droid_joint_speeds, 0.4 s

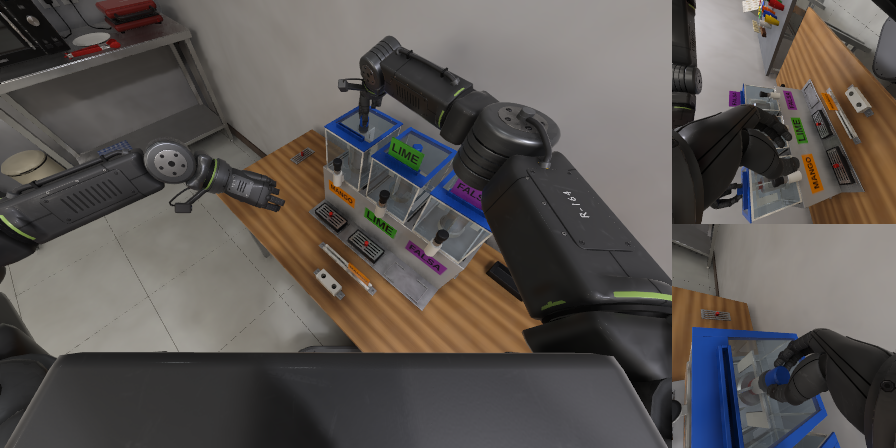R joints 88 8 -87 41 64 -61 40, 736 -79 372, -2 0 -100, 100 -2 -2, 23, tips 12 19 105, 20 53 105, 6 55 105, -8 36 47, -18 35 43. L joints 65 67 -72 120 103 -49 -83, 454 154 345, 50 -19 -84, 40 92 3, 23, tips 13 -23 104, 20 -58 105, 5 -57 105, -8 -34 55, -18 -33 50. Torso joints 832. Base. Head 0 57. Camera 125 2 762, 54 0 -84, 0 -100 0

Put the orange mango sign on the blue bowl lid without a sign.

[0.08, 0.06, 0.03, 0.10, 0.01, -0.10, 0.01, 0.61, 0.000, -0.004, 0.000, 0.000, 0.017, 0.000, 0.001, 0.015, 0.001, 0.000, -0.003, 0.008, -0.001, -0.003, 0.013, -0.12, -0.38, -0.29, 0.16, -1.38, 0.15, 1.73, 0.79, -0.002, 0.011, 0.002, 0.000, 0.002, 0.000, 0.002, -0.001, 0.002, 0.000, 0.003, 0.001, 0.000, 0.001, 0.002, 0.000, 0.000, 0.000, 0.000, 0.00, 0.00]
